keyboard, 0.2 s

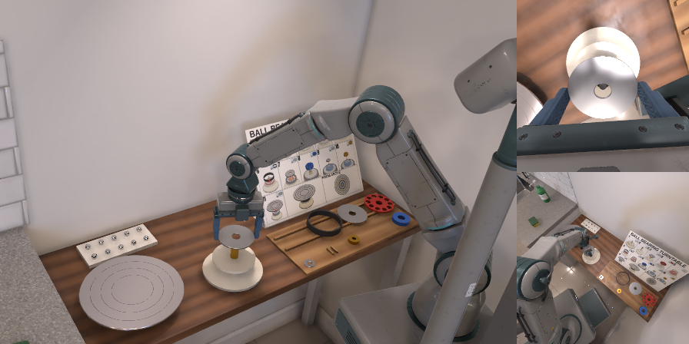R 39 929 1137, 0 100 1, 98 0 19, 95. Base. Camera 1060, 6 54 84, 99 -10 0

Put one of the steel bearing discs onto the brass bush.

> d1 f7 s1 x6
